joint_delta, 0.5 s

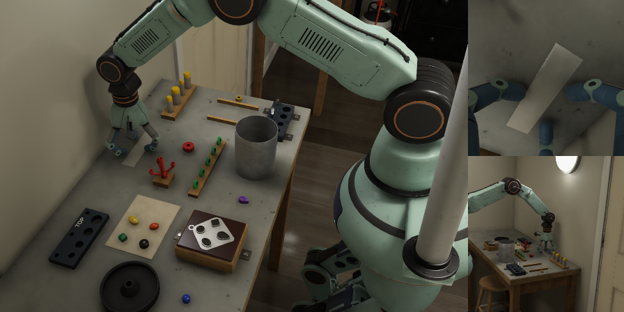R joints -1 51 74 0 47 0, 594 5 8, 0 0 -100, 100 2 0, 52, tips 0 -34 135, 29 17 134, -29 17 134. Torso joints 280. Base. Camera 91 719 783, 22 -68 -69, -95 -32 1

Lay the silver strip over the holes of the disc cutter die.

R502512494501494502499t500500500i500500500m500500500
